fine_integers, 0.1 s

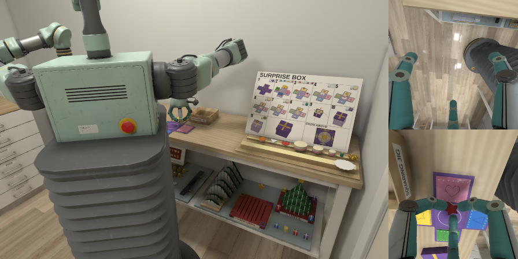R 424 -210 857, 0 0 -100, -50 87 0, 24, tips 0 -21 132, 15 9 132, -19 11 133. L 439 266 1056, 0 0 -100, 0 -100 0, 142, tips 0 82 147, 71 -41 147, -71 -41 147. Base. Camera -653 -199 1342, 89 -6 -44, -9 -99 -4
42398,-21016,85739,-8103,30334,-46,2448,0,-2143,13227,1549,882,13186,-1862,1067,13261,43875,26608,105598,-31416,-3,27,14210,0,8201,14657,7109,-4105,14653,-7110,-4103,14653,0,0,0

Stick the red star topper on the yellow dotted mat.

46937,-18687,85616,-8094,30356,-36,2067,0,-2007,13158,1378,795,13114,-1742,891,13198,43884,26660,105577,-31419,-4,25,14210,0,8202,14656,7109,-4105,14653,-7110,-4103,14653,-6,-1,2
